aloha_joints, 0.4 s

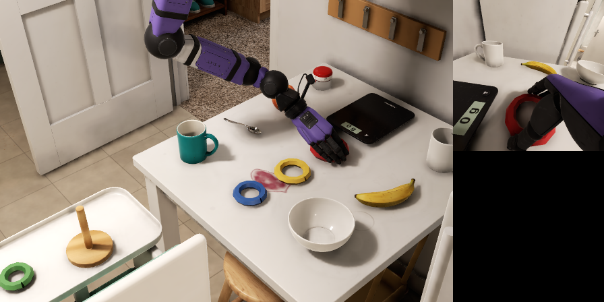R joints 12 -25 92 38 -22 59, 248 -209 26, 51 -9 -85, -3 -100 8, 93, tips 16 -12 121, 21 95 122, 4 103 123, -13 103 119, -28 94 102. Torso joints 559. Base. Camera -572 -1203 1001, 35 71 -62, 88 -46 -3
[0.215, -0.441, 1.612, 0.662, -0.387, 1.036, 1.00, 0.016, -0.012, 0.121, 0.021, 0.095, 0.122, 0.004, 0.103, 0.123, -0.013, 0.103, 0.119, -0.028, 0.094, 0.102, 0.559, 0.000, 0.000, 0.000]

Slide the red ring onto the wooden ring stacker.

[0.185, -0.509, 1.926, 0.809, -0.588, 0.858, 0.87, 0.011, -0.005, 0.121, 0.021, 0.095, 0.122, 0.005, 0.094, 0.124, -0.012, 0.097, 0.121, -0.028, 0.094, 0.102, 0.559, 0.000, 0.000, 0.000]
